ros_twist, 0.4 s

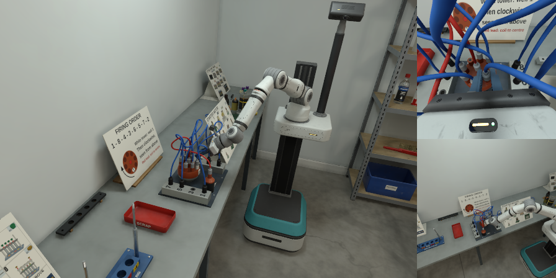R 674 -460 952, 11 -79 -61, -99 -14 0, 17. Base. Camera 1935 -61 1716, -86 -24 -45, -30 95 6

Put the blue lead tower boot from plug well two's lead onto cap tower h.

twist: {linear: {x: 0.001, y: -0.008, z: -0.031}, angular: {x: 0.03, y: 0.00, z: 0.00}}
gripper: {position: 0.000}
cmd_vel: {linear: {x: 0.000, y: 0.000}, angular: {z: 0.000}}
